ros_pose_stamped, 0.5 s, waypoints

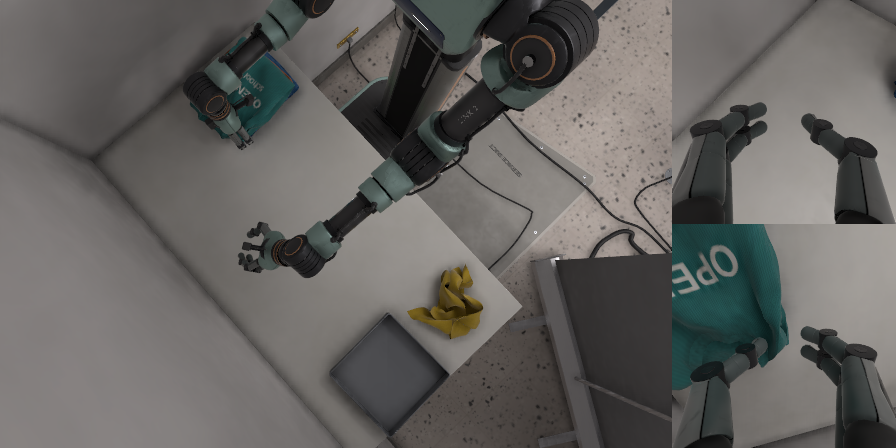R 448 -172 101, -4 13 -99, 16 98 12, 37, tips 0 -27 145, 12 26 147, -12 26 146. L 622 80 154, 37 -52 -77, -81 -58 0, 38, tips 0 28 146, 12 -27 146, -12 -27 147. Base. Camera 512 272 1322, -7 -7 -99, -74 67 0
right_pose: {position: {x: 0.4481, y: -0.1719, z: 0.1009}, orientation: {x: -0.081, y: -0.994, z: -0.065, w: 0.028}}
right_gripper: {position: 0.0367}
right_thumb: {thumb_x: 0.0000, thumb_y: -0.0274, thumb_z: 0.1453}
right_index: {index_x: 0.0115, index_y: 0.0263, index_z: 0.1466}
right_middle: {middle_x: -0.0115, middle_y: 0.0264, middle_z: 0.1465}
left_pose: {position: {x: 0.6222, y: 0.0803, z: 0.1542}, orientation: {x: 0.837, y: -0.428, z: 0.303, w: 0.157}}
left_gripper: {position: 0.0377}
left_thumb: {thumb_x: 0.0000, thumb_y: 0.0282, thumb_z: 0.1458}
left_index: {index_x: 0.0115, index_y: -0.0268, index_z: 0.1464}
left_middle: {middle_x: -0.0115, middle_y: -0.0265, middle_z: 0.1466}
base: {forward: 0.0000, left: 0.0000, turn_left: 0.000}

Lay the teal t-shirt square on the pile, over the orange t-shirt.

right_pose: {position: {x: 0.4481, y: -0.1777, z: 0.1309}, orientation: {x: -0.081, y: -0.994, z: -0.065, w: 0.028}}
right_gripper: {position: 0.0363}
right_thumb: {thumb_x: 0.0000, thumb_y: -0.0272, thumb_z: 0.1453}
right_index: {index_x: 0.0115, index_y: 0.0261, index_z: 0.1466}
right_middle: {middle_x: -0.0115, middle_y: 0.0262, middle_z: 0.1465}
left_pose: {position: {x: 0.6222, y: 0.0804, z: 0.1543}, orientation: {x: 0.837, y: -0.428, z: 0.303, w: 0.157}}
left_gripper: {position: 0.0382}
left_thumb: {thumb_x: 0.0000, thumb_y: 0.0285, thumb_z: 0.1459}
left_index: {index_x: 0.0115, index_y: -0.0271, index_z: 0.1465}
left_middle: {middle_x: -0.0115, middle_y: -0.0268, middle_z: 0.1467}
base: {forward: -0.0002, left: -0.0001, turn_left: 0.000}
